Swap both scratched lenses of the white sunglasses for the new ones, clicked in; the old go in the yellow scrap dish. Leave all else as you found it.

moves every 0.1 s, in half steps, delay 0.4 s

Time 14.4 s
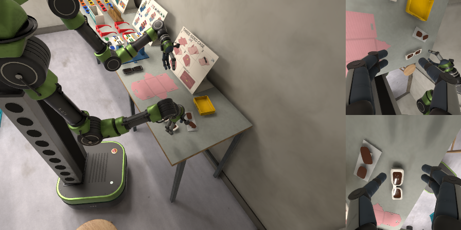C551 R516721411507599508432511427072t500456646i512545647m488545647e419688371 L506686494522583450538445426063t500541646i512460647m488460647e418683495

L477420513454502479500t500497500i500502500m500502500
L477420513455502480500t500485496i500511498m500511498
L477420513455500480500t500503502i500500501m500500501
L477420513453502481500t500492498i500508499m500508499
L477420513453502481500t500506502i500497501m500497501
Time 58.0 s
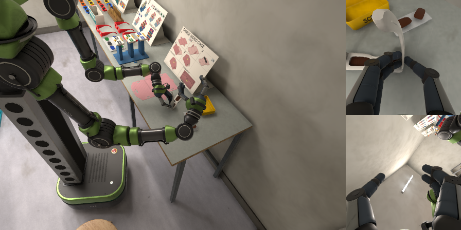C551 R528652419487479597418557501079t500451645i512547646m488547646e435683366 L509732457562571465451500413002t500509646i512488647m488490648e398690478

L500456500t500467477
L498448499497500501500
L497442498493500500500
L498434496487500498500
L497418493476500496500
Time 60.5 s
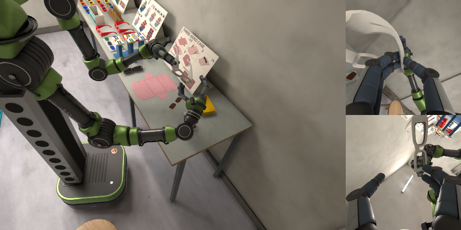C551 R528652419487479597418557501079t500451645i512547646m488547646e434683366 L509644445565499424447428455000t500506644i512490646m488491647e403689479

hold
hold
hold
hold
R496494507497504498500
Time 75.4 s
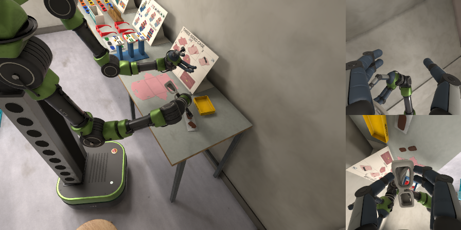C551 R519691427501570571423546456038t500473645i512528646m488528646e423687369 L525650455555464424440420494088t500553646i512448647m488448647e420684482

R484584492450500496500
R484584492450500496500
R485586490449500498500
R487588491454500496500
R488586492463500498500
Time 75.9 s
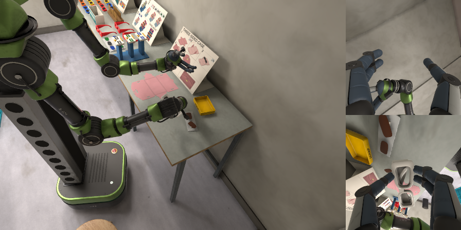C551 R516709424503590543424529442038t500473645i512528646m488528646e421688371 L525650455555464424440420494088t500553646i512448647m488448647e420684482

R491576496477500499500
R492564497
R497550498496500499500
R498536499
R498522499
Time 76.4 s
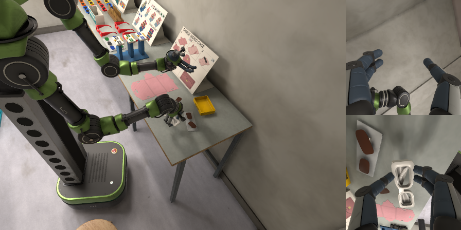C551 R514727422505599513424512436038t500473645i512528646m488528646e418688374 L525650455555464425440420494088t500553646i512448647m488448647e420684482

hold
hold
hold
Rt500525491i500477492m500476492
Rt500509498i500492498m500492498
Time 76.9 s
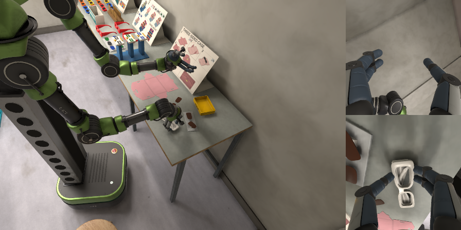C551 R514736422505599509424510436038t500473645i512528646m488528646e417688374 L525650455555464424440420494088t500553646i512448647m488448647e420684482

Rt500499500i500501500m500501500
Rt500498500i500502500m500502500
Rt500497500i500503500m500503500
Rt500497500i500504500m500504500
Rt500487500i500512500m500512500
hold
Rt500491500m500508500
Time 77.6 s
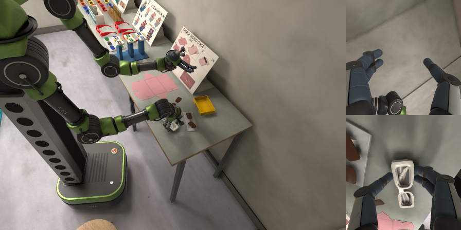C551 R514736422505599509424510436043t500470645i512530646m488530646e417688374 L525650455555464424440420494088t500553646i512448647m488448647e420684482

hold
hold
hold
R498496499
R498480499
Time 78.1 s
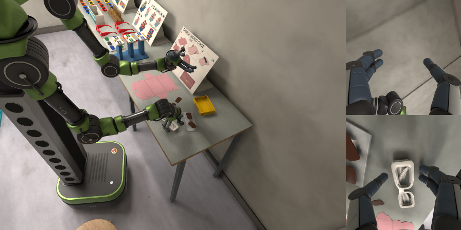C551 R514736422505599509424510436067t500457645i512542646m488541646e417688374 L525650455555464424440420494088t500553646i512448647m488448647e420684482

R498458499
R498430499
R498410499
R498410499
R498424499
R498452499
hold
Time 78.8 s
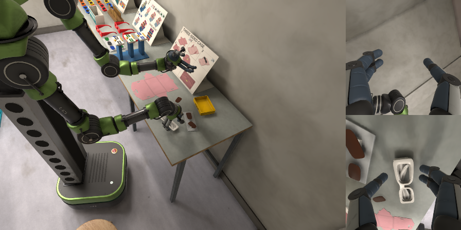C551 R514731422505599509424510436067t500457645i512542646m488541646e417688374 L525650455555464424440420494088t500553646i512448647m488448647e420684482

hold
hold
hold
hold
B499501495
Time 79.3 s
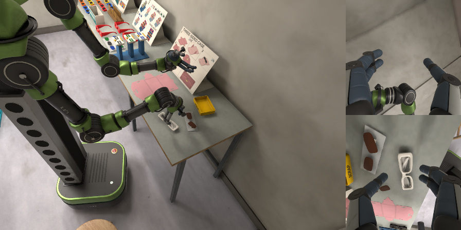C551 R514718421505599509424510436067t500457645i512542646m488541646e420688375 L525650455555464424440420494088t500553646i512448647m488448647e420684482

B499502487
B498504477
B496506467
B495508458
B495510450
B494511442
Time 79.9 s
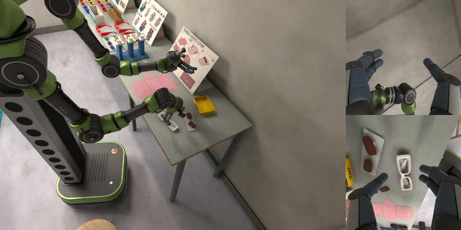C551 R514718419505599509423510437067t500457645i512542646m488541646e419687375 L526650452553464423440420495088t500553646i512448647m488448647e421684482

B493512435
B493513429
B492514424
B492515420
B492515418
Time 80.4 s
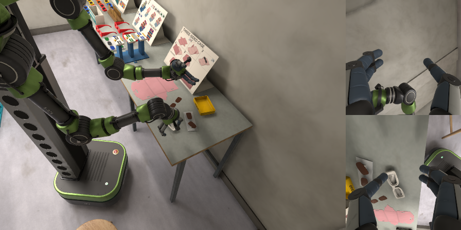C551 R508718398507599508413510452067t500457645i512542646m488541646e408688371 L526650428539464415440420506088t500553646i512448647m488448647e428684477

B492516416
R499498502 B491516416
B491516416
B492515418
B492514421
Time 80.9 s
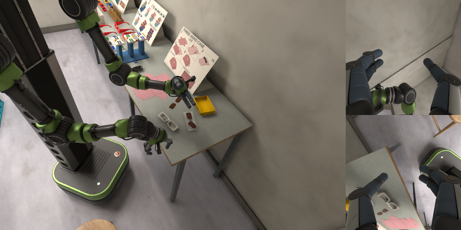C551 R492718367509599506403510479067t500457645i512542646m488541646e390688370 L518650391513464408444421523088t500553646i512448647m488448647e437684466

B492514426
B493513431
B494512437
B494510444
B495509453
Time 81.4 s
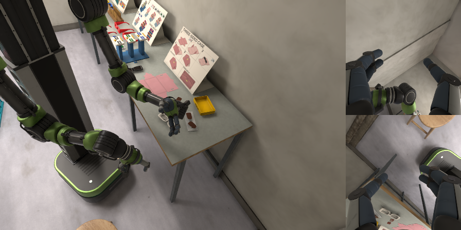C551 R467718341510599503401510508067t500457645i512542646m488541646e370687374 L499650357485464408453420538088t500553646i512448647m488448647e444684452

B496507461
B497505470
B498503479
B499502490
hold
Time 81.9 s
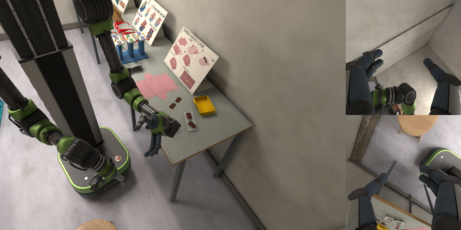C551 R446718328511599501405510528067t500457645i512542646m488541646e356687381 L480650337467464413462421547088t500553646i512448647m488448647e446684440

hold
hold
hold
hold
Lt500502500i500498500m500498500
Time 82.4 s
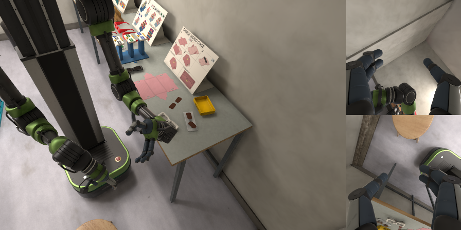C551 R440718326511599501406510533067t500457645i512542646m488541646e353687383 L475650332462464415464420549088t500553646i512448647m488448647e446684437

Lt500508501i500492501m500492501
Lt500515501i500485501m500485501
Lt500519500i500481500m500481500
Lt500515499i500485499m500485499
hold
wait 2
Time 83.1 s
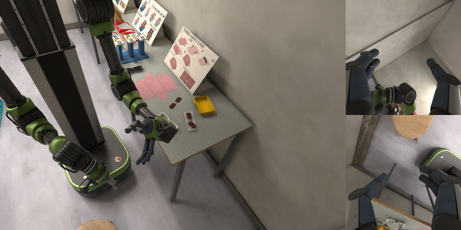C551 R440718326511599500406510533067t500457645i512542646m488541646e353687383 L475650332462464415464420549116t500567647i512434648m488434648e446684437

L499500504t500499500i500501500m500501500
L504506519505498496500t500490500i500510500m500510500
L510518540512494489500t500488500i500512500m500512500
L519532573524488482500t500489500i500511500m500511500
L528546600533482479500t500489499i500510499m500511499
L533552617539476478500t500489500i500510500m500511500
L535556626545472479500t500489500i500510500m500511500
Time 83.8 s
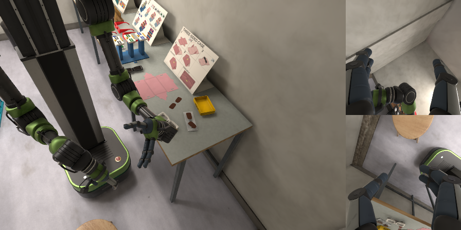C551 R440718326511599500406510533067t500457645i512542646m488541646e353687383 L475651333462465414464420549126t500573646i512428647m488428647e446684437

L535558626547468483500t500488500i500511500m500512500
L535558626549466487500t500489497i500511498m500512496
L533560625550462492500t500489493i500511495m500512492
L533558625552460498500t500488487i500512489m500513486
L533560625551456502500t500488486i500513485m500512487
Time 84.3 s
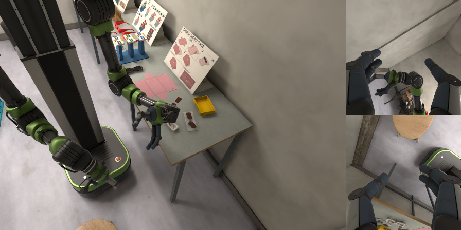C551 R440718326511599500406510533067t500457645i512542646m488541646e353688383 L481660351471489405448418525091t500555646i512446647m488447647e438689452

L534558623551454507500t500490490i500511488m500504493
L534558623550452511500t500496495i500503493m500503496
L535558621548452517500t500501500i500498500m500498500
L535560621548450522500t500497498i500501499m500504498
L535560621546448525500t500499500i500501500m500501500
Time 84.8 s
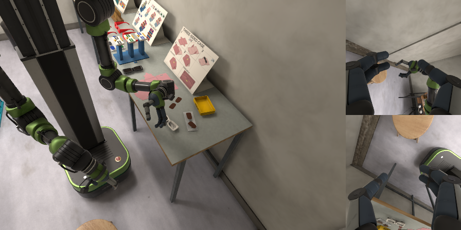C551 R440718326511599501406510533067t500457645i512542646m488541646e353687383 L489673376497525403443420481053t500536634i512465637m488467634e422691465

L535560621543446526500t500497499i500503499m500503499
L535560621541446529500t500495499i500504499m500503499
L536560620538446530500t500500501i500501500m500501500
L538562621536446533500t500501500
L538562621533444534500
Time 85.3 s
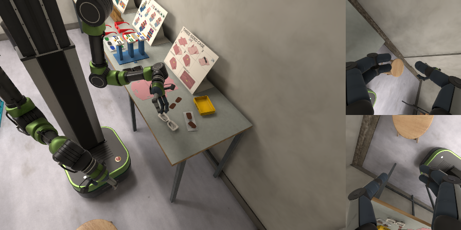C551 R440718326511599500406510533067t500457645i512542646m488541646e353687383 L497686401522557421467428439043t500530629i512470631m488470631e408690467

L540562622531444532500t500501500m500499500
L540560622530444534500
L540562622529446533500
L541562620526446534500
L541564620526444534500
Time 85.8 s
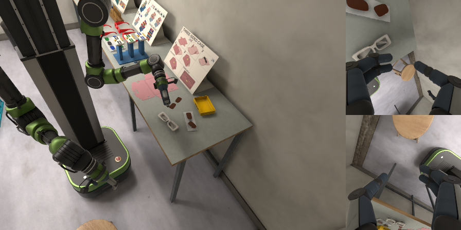C551 R440718326511599500406510533067t500457645i512542646m488541646e353687383 L505699426531580449509444417041t500530629i512471630m488472630e403689464

L543562621523444534500
L543562621523444534500
L543562621521446533500
L540560617521448533500
L535550600517454528500
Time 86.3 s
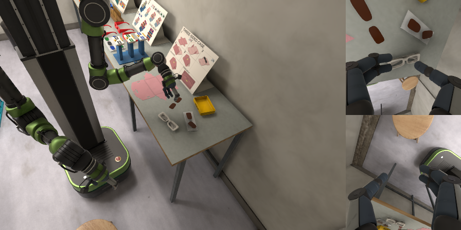C551 R440718326511599500406510533067t500457645i512542646m488541646e353687383 L513713452524594476551467421042t500530629i512471630m488471630e409690462

L526538577515464522500
L517522547508478513500
hold
hold
hold
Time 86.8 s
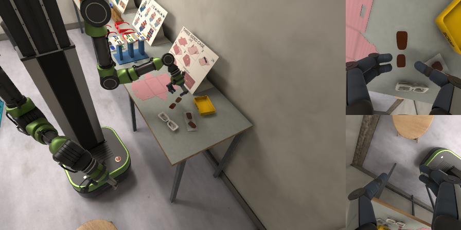C551 R440718326511599500406510533067t500457645i512542646m488541646e353687383 L520725476506600496582493443042t500530629i512471630m488471630e422691465

hold
hold
hold
L498500499
hold
hold
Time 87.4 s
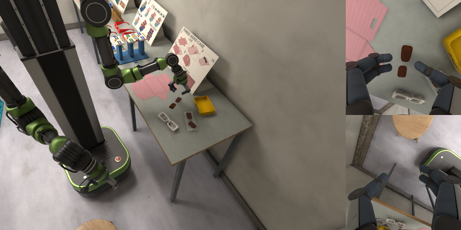C551 R440718326510599500406510533067t500457645i512542646m488541646e353687383 L523728482500600500587500451042t500530629i512471630m488471630e426691466

hold
L499518494500504500500
L499538490500506500500
L500558486500510500500
L500566486500510500500
L499560490
L499548494
L498530499
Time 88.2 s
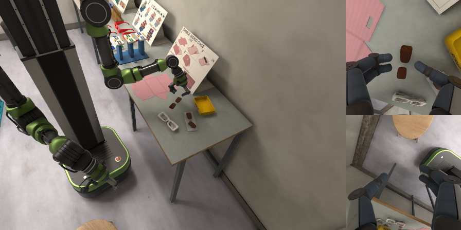C551 R440718326510599500406510533067t500457645i512542646m488541646e353687383 L523732481500600500586500450042t500530629i512471630m488471630e426691466

hold
hold
hold
Lt500501501
hold
